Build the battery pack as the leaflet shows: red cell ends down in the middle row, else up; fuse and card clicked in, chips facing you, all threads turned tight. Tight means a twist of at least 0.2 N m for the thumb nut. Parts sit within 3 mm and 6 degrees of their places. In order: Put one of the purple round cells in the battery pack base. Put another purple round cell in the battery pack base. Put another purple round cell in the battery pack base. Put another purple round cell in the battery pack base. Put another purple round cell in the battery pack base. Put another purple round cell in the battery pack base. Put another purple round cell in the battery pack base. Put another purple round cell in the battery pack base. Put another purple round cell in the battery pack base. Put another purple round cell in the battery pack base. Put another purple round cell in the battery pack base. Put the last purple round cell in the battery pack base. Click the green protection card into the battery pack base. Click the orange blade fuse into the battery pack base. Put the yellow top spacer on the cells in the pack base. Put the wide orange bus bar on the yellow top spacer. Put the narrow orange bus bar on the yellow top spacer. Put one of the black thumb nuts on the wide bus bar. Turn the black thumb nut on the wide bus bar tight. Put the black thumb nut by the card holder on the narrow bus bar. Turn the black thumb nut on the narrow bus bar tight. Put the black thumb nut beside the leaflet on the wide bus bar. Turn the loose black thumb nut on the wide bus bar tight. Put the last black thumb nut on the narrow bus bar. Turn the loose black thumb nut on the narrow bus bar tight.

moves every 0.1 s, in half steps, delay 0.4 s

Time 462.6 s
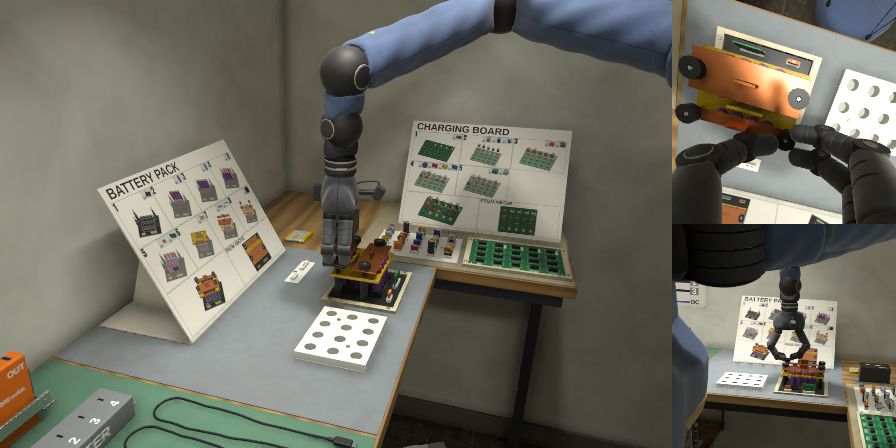C520 R506605491500600502472502404012t500482659i515516660m485516660e590484548

R503500497499596502500
R503498497502594501500
R501498496502596501500e500514503
R501500496499594502500e500504500
R501500496499582502500e495478493
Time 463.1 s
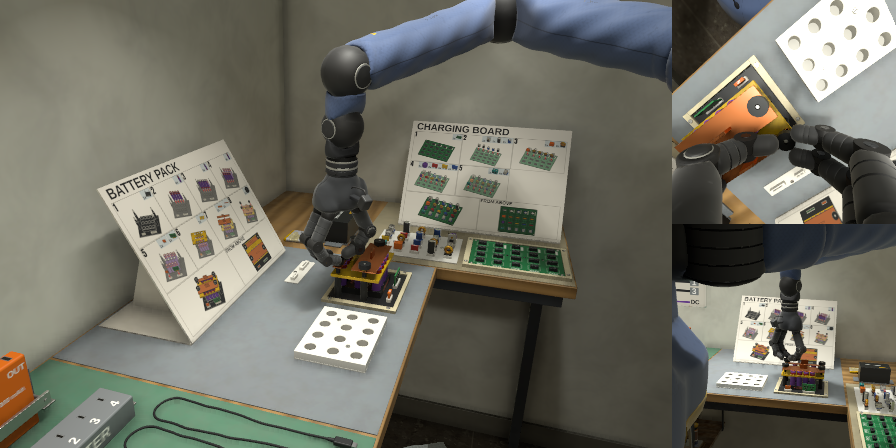C520 R507605491500600502407501464012t500482658i515517660m485517660e591488549

R503498497499566502500e495468491
R501498498502536501500
R501498498
hold
hold
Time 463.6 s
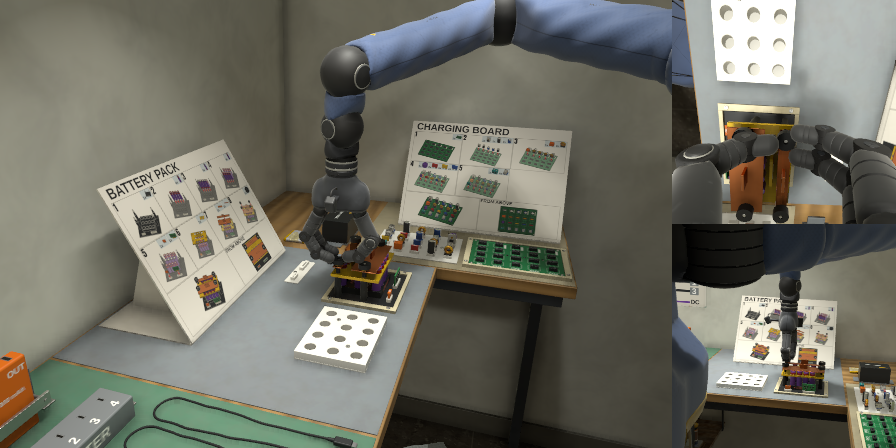C520 R507605491501600502410500543012t500482658i515517660m485517660e590485548

R501498498500492500500t500503498i500497499m500497499
R501498498500480500500t500501500i500499500m500499500
R501498498500464500500t500499500i500501500m500501500
R501498498501446498500t500497500i500503500m500503500
R501496498501424498500i500503500m500504500e497486495
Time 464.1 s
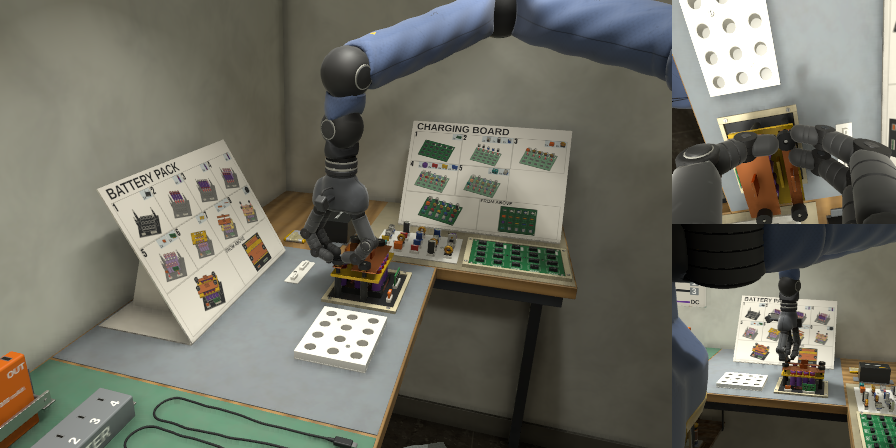C520 R507605491500600502414499552012t500482658i515517660m485517660e590485548

R501494498500408497500m500503500
R501492498500402497500t500499500
R500494500501400498500t500499500e497484495
R498496499501400498500
R500498497501400498500e495484493
